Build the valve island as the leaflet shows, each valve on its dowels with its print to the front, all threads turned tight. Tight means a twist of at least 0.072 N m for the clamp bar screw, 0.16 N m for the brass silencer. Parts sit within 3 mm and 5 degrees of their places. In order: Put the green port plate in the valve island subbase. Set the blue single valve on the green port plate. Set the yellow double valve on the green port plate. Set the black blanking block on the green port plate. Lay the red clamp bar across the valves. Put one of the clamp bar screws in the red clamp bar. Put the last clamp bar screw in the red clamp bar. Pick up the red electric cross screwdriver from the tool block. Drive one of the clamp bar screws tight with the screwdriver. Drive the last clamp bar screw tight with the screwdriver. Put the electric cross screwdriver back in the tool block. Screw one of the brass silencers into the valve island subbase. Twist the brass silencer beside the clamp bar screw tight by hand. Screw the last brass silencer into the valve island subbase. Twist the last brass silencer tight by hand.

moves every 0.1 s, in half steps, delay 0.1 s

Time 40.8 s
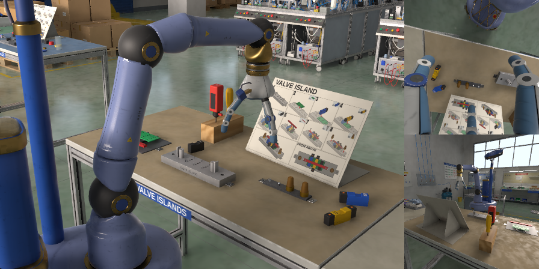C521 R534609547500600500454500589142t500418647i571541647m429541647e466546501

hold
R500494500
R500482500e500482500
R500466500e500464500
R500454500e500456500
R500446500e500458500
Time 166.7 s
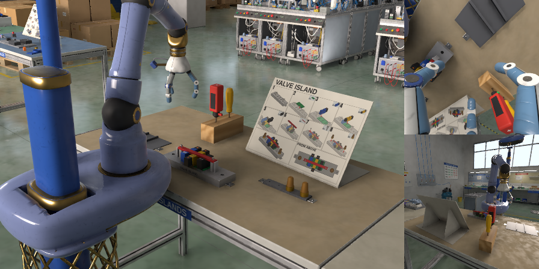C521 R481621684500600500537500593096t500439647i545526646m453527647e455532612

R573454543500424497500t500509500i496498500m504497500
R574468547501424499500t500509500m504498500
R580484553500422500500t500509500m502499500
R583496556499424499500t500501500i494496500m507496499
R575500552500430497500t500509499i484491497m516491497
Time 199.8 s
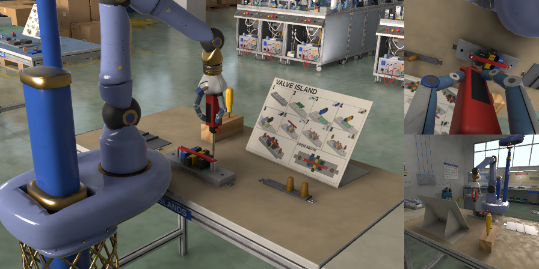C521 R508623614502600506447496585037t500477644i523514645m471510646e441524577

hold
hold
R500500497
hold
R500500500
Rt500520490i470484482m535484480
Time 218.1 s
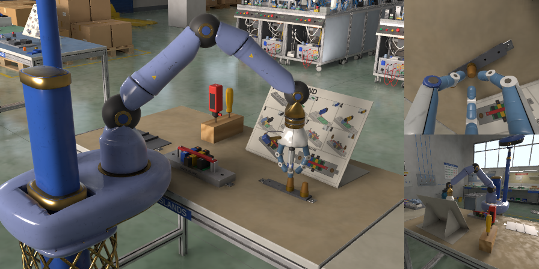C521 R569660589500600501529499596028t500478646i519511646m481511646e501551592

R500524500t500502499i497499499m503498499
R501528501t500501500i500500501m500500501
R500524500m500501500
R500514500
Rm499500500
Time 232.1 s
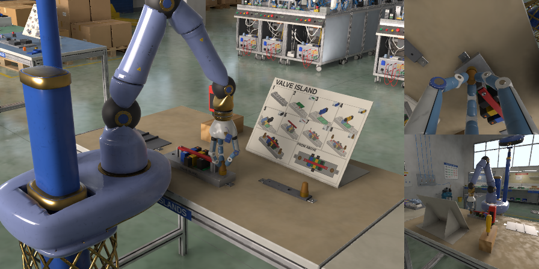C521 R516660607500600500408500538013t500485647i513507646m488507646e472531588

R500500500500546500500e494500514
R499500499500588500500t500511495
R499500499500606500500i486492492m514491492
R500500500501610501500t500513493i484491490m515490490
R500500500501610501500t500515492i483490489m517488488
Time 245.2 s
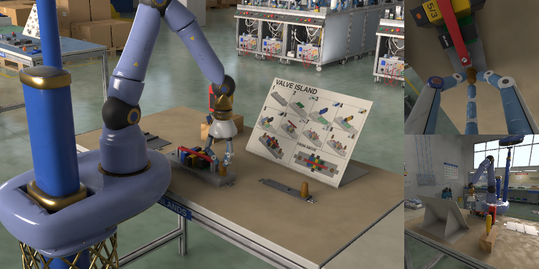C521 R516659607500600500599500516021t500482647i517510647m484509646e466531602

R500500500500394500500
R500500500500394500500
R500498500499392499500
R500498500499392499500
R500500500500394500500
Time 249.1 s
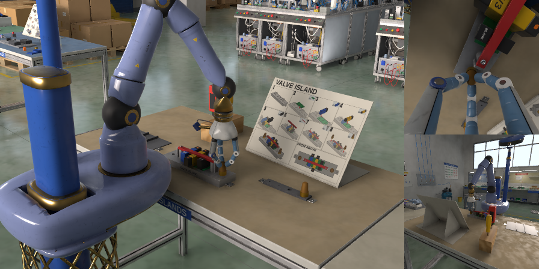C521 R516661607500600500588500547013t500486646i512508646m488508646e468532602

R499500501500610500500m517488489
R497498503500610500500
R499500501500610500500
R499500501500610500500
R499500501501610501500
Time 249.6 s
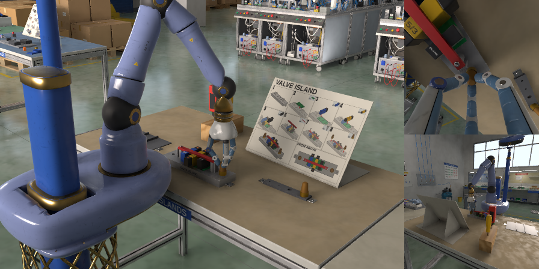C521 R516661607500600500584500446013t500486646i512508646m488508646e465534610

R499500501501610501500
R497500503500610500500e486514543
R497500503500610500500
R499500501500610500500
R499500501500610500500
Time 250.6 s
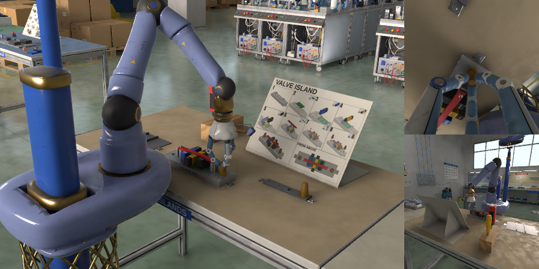C521 R516661607500600500431500427012t500486646i513508646m489508645e461542627

hold
Rt500507497i491494495m508493495
Rt500501500i499500500m501500500
Rt500499500i501500500m499500500
Rt500499500i501501500m499501500
Rt500499499m498500499
hold
Rt500499499m499500500
hold
R500496500500488500500i499500499
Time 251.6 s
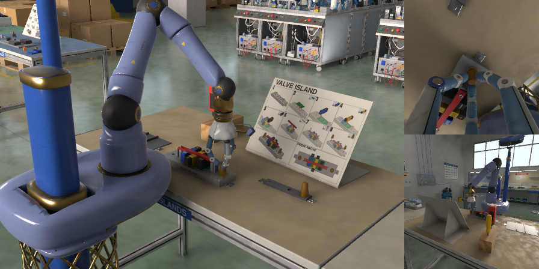C521 R516661607500600500431500427018t500483646i516509647m486509645e460542627

R500492500500470500500
R500492500500444500500i499499499
R500496500500416500500e504484470
R500500500500398500500
R500500500499394499500
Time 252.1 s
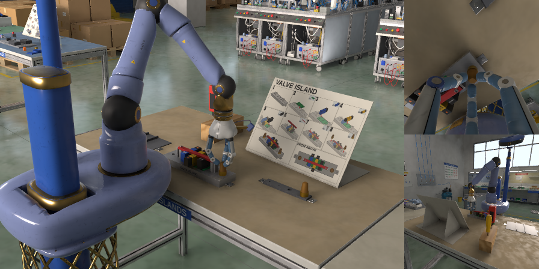C521 R516660607500600500477500403018t500483646i516509646m486509646e461538620

R500498500499392499500
R500498500500392500500
R501498499500394500500
R500500500500394500500
R500500500500392500500m501500500
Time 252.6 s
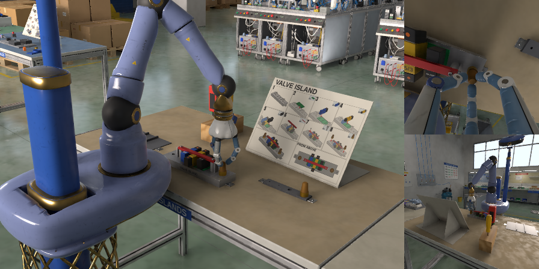C521 R516659607500600500572500430018t500483646i515509646m486509646e464534609

R500498500500394500500
R500498500500392500500
R500500500500394500500
R500500500500394500500m502500499
R500500500500392500500
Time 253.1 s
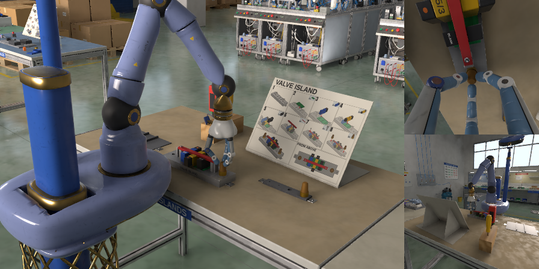C521 R516659607500600500597500525018t500483646i515508646m486509646e467532601

R500498500500392500500
R500498500500394500500
R500500500500394500500
R501500499500392500500m500499500
R500500500499392499500
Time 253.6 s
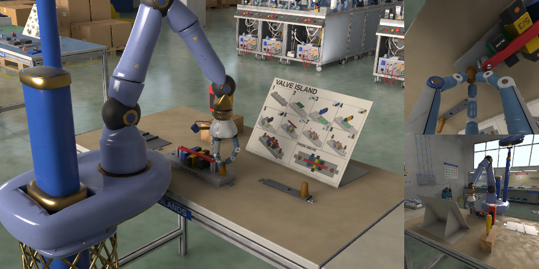C521 R516659607500600500527500596017t500483646i515508646m487509645e469531596

R500498500499394499500t500500501m499500501
R500498500500392500500t500499501i501501501m498500501
R500500500500392500500
R500502500500396500500e506500494
R500508500500404500500
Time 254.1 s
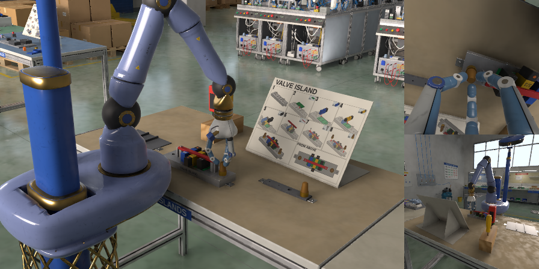C521 R516659607500600500432500573019t500482646i516509647m485509646e470531592

R500510500499428499500t500499500m499501500
R501504499499468499500
hold
hold
hold
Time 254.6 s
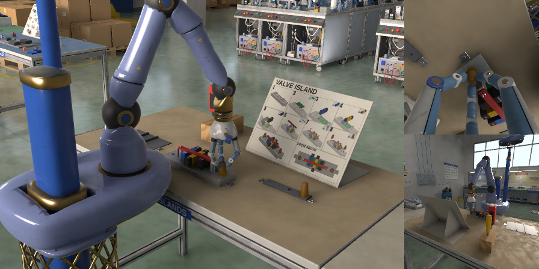C521 R516661607500600500408500538021t500481646i516509647m484509646e471531591

Rt500505500i496497500m503498500
hold
Rt500505500i495497500m503498500
Rt500499500i499500500m504498501
Rt500504498i494497497m504498498
Rt500510495i487492493m511494494
Rt500515493i482489489m515491490
Rt500511495i486491492m512493493
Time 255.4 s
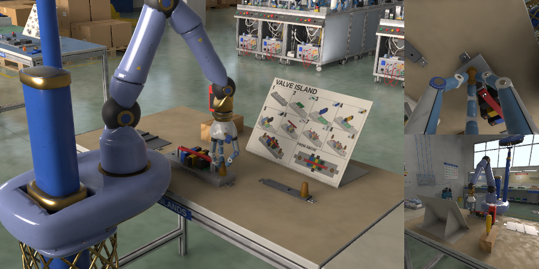C521 R516661607500600500408500539013t500486646i513507647m488507646e471531591

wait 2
R500500500500524500500
R500500500501566501500
R499500501501596501500
R499500501500604500500t500512494i484491490m513491491
R499500501500606500500t500514493i482490489m515490490
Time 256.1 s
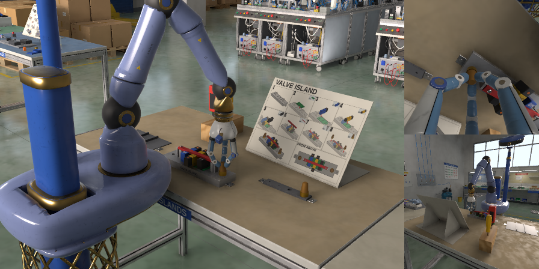C521 R516661607500600500441500580013t500485646i513507647m488508646e471531594

R499500501500606500500t500515492i481489488m516489489
R499500501501606501500
R499500501501604501500
R499500501500604500500
R499500501500604500500
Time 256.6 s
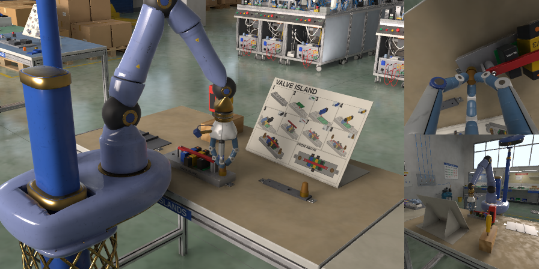C521 R516661607500600500536500593012t500485646i512507647m488507646e469532599

R499500501500604500500e492504526
R499500501500604500500
R499500501501606501500
R499500501503606500500
R497500503500604500500
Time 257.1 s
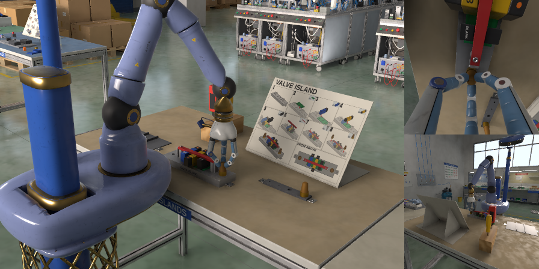C521 R516661607499600500598500519012t500486646i512507647m488507646e467533605

R497500503500606500500e489508534
R499500501500604500500
R499500501500604500500
R499500501501594501500
R497500503501576501500
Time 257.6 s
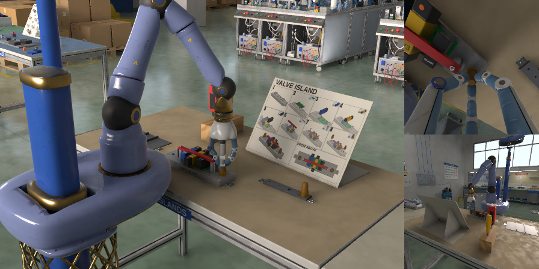C521 R516661607500600500570500428012t500486646i512508647m488508646e465535613

R499500504500564500500
R500500503500560500500
R499500501500558500500
R499500501500556500500e490512527
R500500503500558500500
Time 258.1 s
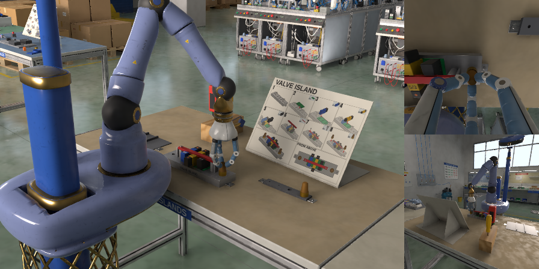C521 R516661607500600500515500401012t500486646i513507647m488508646e463538619

R500500503501560501500
R499500501501558501500
R499500501500558500500t500513493i479492488m514484489
R499500501499560501500
R499500501499558501500i477496488m511482490
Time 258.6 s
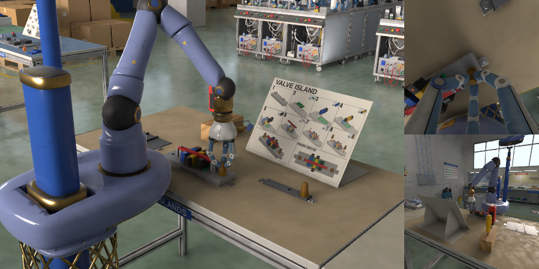C521 R516661607500600500460500408013t500487646i515503647m492511645e461541626

R499500501500550500500i476497488m509481490
R500500500500534500500
R500500500501524501500i474500488m508479490
R500500500500494500500
Rt501513494i474502488m508477490
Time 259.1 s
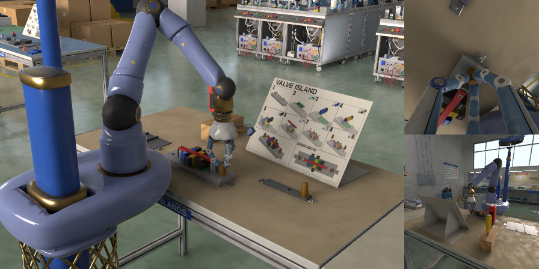C521 R516661607500600500432500427012t500487646i515501646m492512645e460543629

hold
Rt501513494i474503488m509476489
hold
Rt501517490i470500483m513473484
R497500503500506500500t501521487i466498479m518471479
R497500503500514500500t501521487m518470479
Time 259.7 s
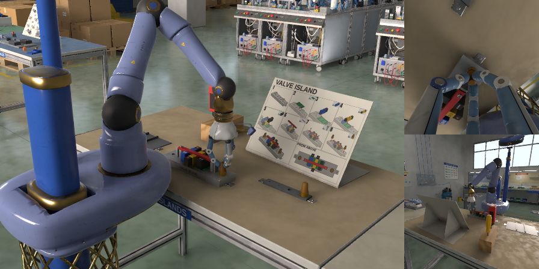C521 R517661607501600500435500424012t500487646i514502646m491511645e460543629

R497500503500518500500t501521488i466499479m517470479
R497500503500522500500t501521488i465500479m517469479
R497500503500526500500t502521488
R497500503501524501500t502521488i465501479
Rt502521487m516468478
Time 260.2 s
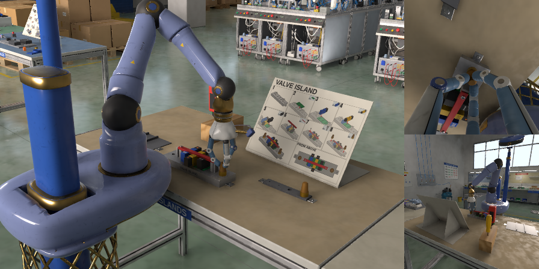C521 R517661607501600500421501439011t500487646i514502646m491511645e460544631

R497500503500504500500t502521487i465502479
Rt502521487i464503479
Rt502521488
R500500500500500500500t502521488
Rt502521488
R499500501t502521488
Rt502520488
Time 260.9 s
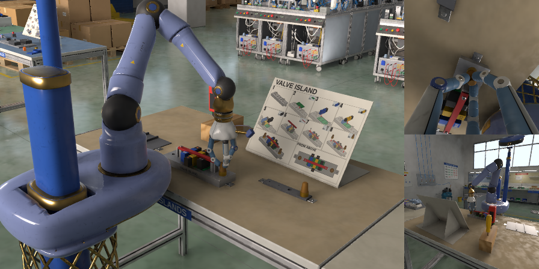C521 R517661607501600500420501440011t500487646i512503646m490511645e459545631

R500500500500500500500t502520488
Rt502520488
Rt502520488
Rt502520488
R500500500500500500500t502520488
Rt502520488
Rt502520488
Rt502520488
Rt502520488i468501480m519469478
R497500503500490500500t501510495i483501492m509483492
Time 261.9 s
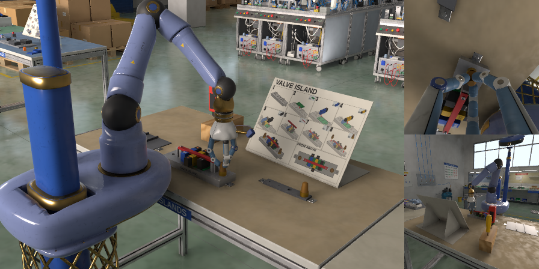C521 R517661606501600500421501439011t500487646i511503646m489511646e460544631

R496500504500468500500t500499500i500500501m501500500
R496500504500454500500i501501500m499500500
R496500504500452500500t500499500m499501500
R497496503500466500500t500499500i500501499m498501500
R500492500500486500500t500498500
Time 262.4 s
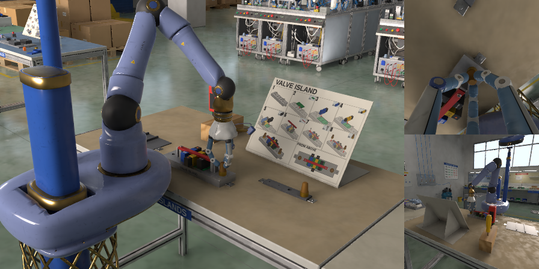C521 R516660607501600500445501417017t500485646i516505647m488512646e460541626

R500486500i498499498m499500500
R499478499
R499480499m501500500
Rt500499500i502503500m499499500
Ri502504501m498498500
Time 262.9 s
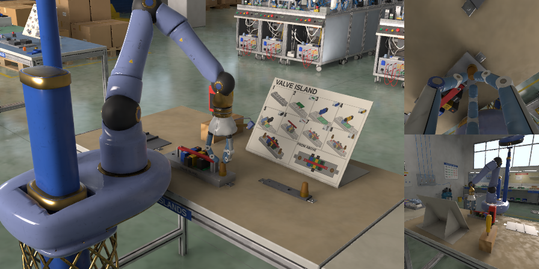C521 R516656607501600500447501415017t500483646i514505645m486512646e457539625

R500500500t500498500
Ri501503501m498499501
R500488500t500494501i505504501m495502501
R500470500
R506458497500490500500t500496500
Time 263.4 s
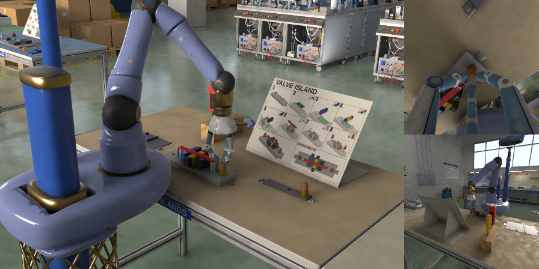C521 R516654607501600500447501415026t500479647i518510647m482511647e455538623

R515458493499476501500
R530470487499456501500m499500500
R541490481500436500500
R546502478500426500500
R548506477500424500500
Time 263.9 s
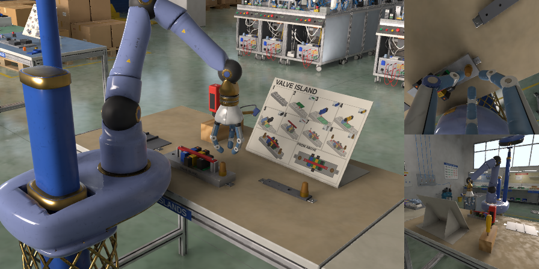C521 R523647604500600500485500401031t500476646i521512647m480512647e461535616

R548506477500424500500
R548504477500424497500
R548504477500424497500
R548504477500424500500e544512487
R548506477500424500500
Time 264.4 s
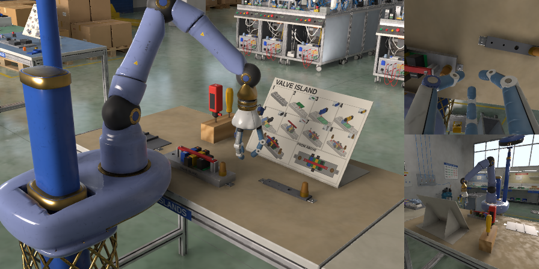C521 R537649598500600500554500416032t500476646i521512647m480512647e474538611

R548506480501424499500
R546506478500424497500
R548504477499422499500
R548504477500424500500
R548506477501424499500
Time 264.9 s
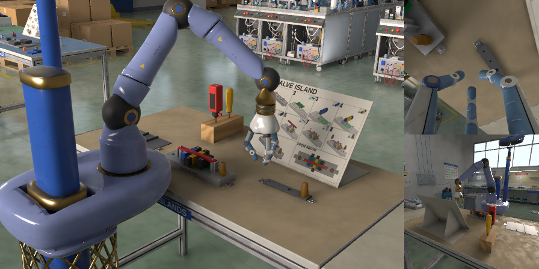C521 R550651592499600500597501475032t500476646i521512647m480512647e486542605

R548506477500422497500
R546504478499424499500
R548504477500424500500
R548506477501424499500
R546506478500424497500
